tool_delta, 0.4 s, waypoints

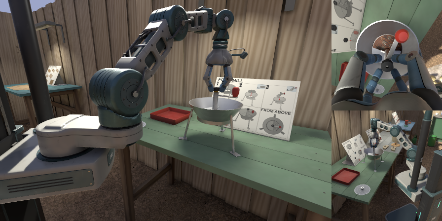R 222 118 741, 0 100 1, -86 0 -51, 41, tips 0 -30 158, 30 0 158, 0 30 157, -30 0 157. Base. Camera 373, 0 29 96, 100 1 0

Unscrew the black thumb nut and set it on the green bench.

R499501501500502532501t500500500i500500500m500501500r499500500 B501500499
